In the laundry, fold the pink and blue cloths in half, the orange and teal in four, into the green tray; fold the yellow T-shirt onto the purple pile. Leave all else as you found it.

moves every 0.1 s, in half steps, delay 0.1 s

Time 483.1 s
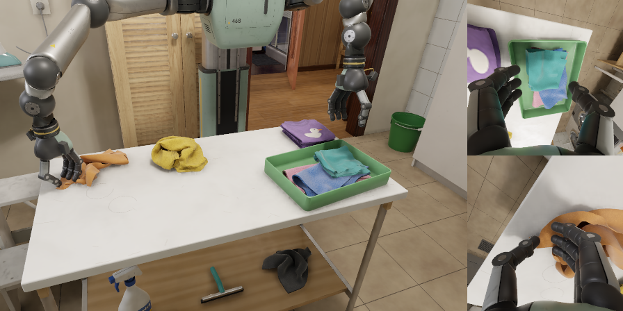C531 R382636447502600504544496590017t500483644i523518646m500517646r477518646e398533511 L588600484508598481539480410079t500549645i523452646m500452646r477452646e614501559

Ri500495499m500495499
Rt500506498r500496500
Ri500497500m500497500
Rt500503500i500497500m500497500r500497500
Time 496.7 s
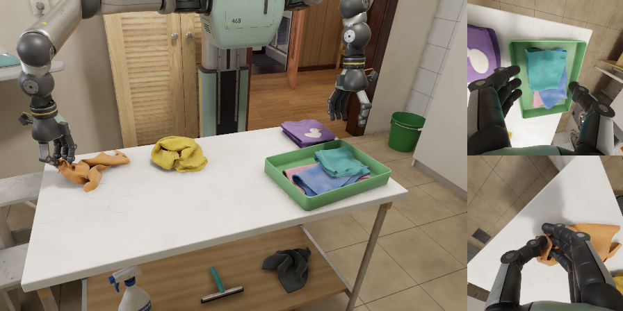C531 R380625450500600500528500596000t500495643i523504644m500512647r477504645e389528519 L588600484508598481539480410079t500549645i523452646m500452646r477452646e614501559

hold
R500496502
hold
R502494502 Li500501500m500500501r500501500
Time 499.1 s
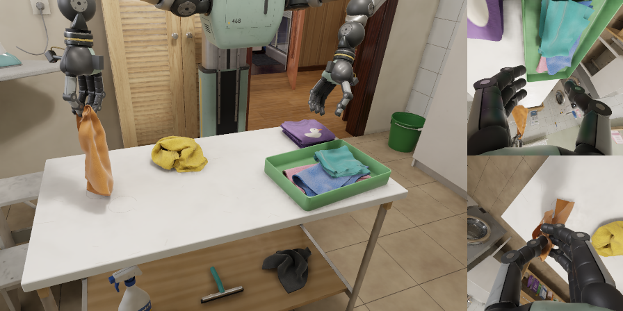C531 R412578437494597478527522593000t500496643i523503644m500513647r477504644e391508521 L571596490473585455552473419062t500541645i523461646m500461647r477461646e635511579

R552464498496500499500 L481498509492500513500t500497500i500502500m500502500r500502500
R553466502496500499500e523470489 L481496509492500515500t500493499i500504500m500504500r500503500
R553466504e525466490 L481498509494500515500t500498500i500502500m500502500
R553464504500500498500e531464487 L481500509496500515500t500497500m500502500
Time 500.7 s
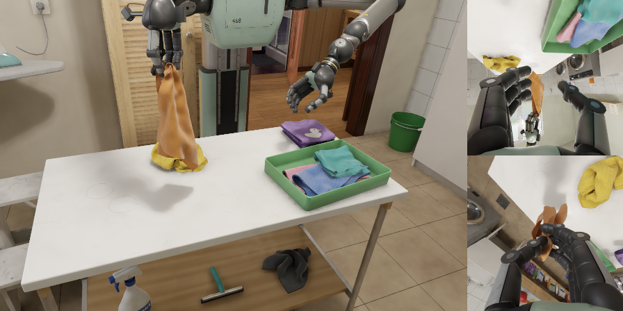C531 R461553441501598479528520594000t500496643i523503644m500513647r477504644e415484513 L551596495442559444561486422043t500530645i523469646m500470647r477469646e643528589

R556490522504500497500e533490491 L480500503500500512500
R554490526504500497500e534482495 L480500501498500512500i500501500r500501500
R555490530504500497500e532482497 L478498503498500512500r500501500
R553490533503498495500e530484498 L478500503498500512500t500499500i500501500m500501500r500501500
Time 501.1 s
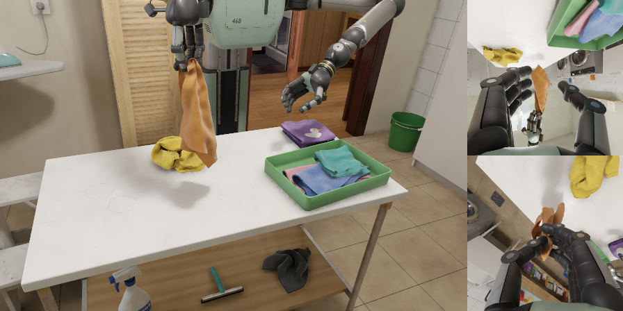C531 R474551445502598482528517594000t500496643i523503644m500513647r477504644e422480512 L547596495437553443562491422043t500531645i523470646m500470647r477470646e642532589

R552490535503498495500e531480502 L478500503498500512500t500498500m500502500
R552492537504500497500e533478503 L478500501498500512500t500494499i500503500m500503499r500502500
R552494541504500497500e530484500 L478500501498500512500t500499500i500501500m500501500r500501500
R550496539504500497500 L480500499499500510500
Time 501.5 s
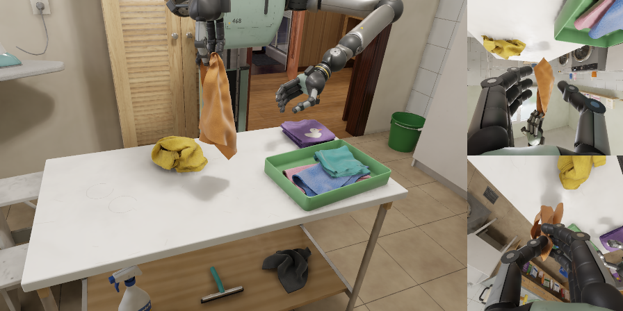C531 R486550452504599484528514595000t500496643i523503644m500513647r477504644e428476513 L542596495432546443563496422040t500529645i523471646m500472647r477471646e642536588

R541496532504500497500t500507496 L482500501499500508500
R528500526 L486498500499500506500
R514500516 L492498501499500504500
R503498506
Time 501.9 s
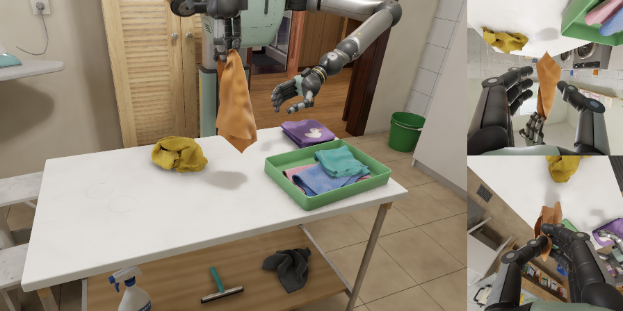C531 R495549459505599487528511595000t500496643i523503644m500513647r477503644e431474513 L538596495430541442563500422040t500529645i523472646m500472647r477471646e641540587

hold
hold
L500500502
hold
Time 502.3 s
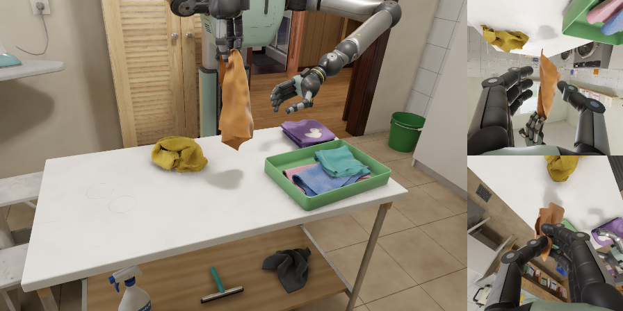C531 R495549459506599487528511595000t500496643i523503644m500513647r477503644e432474513 L538596495429541442563500422040t500529645i523472646m500472647r477471646e641540587

R498500502
R496500503 L498500502
hold
hold
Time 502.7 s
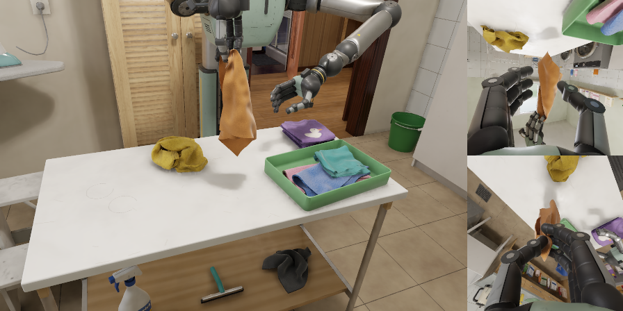C531 R495549459506599487528511595000t500496643i523503644m500513647r477503644e431474513 L538596495429540442563500422040t500529645i523472646m500472647r477471646e641540587

hold
hold
hold
hold
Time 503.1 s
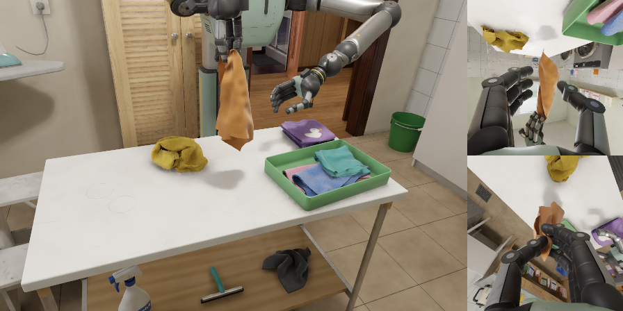C531 R495549459506599487528511595000t500496643i523503644m500513647r477503644e431474513 L538596495429541442563500423040t500529645i523472646m500472647r477471646e641540587

E506499
E528499
E555500
E574500
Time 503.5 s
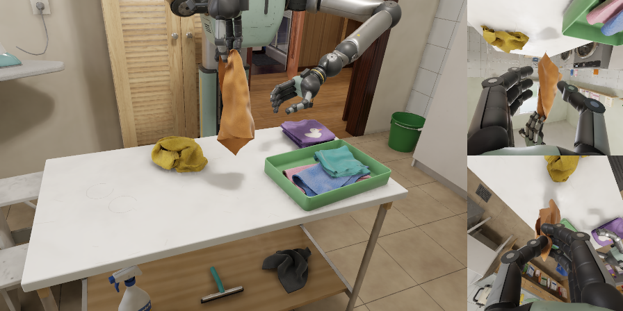C531 R495549459506599487528511595000t500496643i523503644m500513647r477503644e431474513 L538596495429541442563500422040t500529645i523472646m500472647r477471646e641540587

E570500
E547500
hold
hold
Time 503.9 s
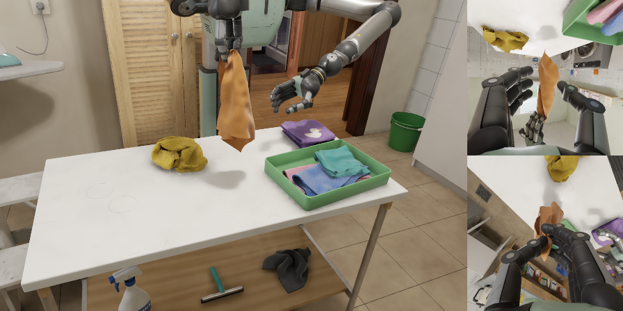C531 R495549459506599487528511595000t500496643i523503644m500513647r477503644e431474513 L538596495429541442563500422040t500529645i523472646m500472647r477471646e641540587

hold
hold
hold
hold
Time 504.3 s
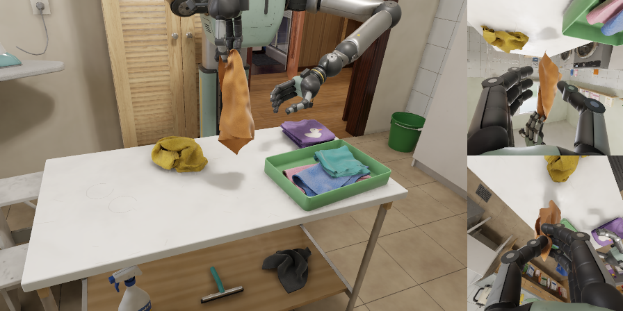C531 R495549459506599487528511595000t500496643i523503644m500513647r477503644e431474513 L538596495429541442563500422040t500529645i523472646m500472647r477471646e641540587

hold
hold
hold
hold
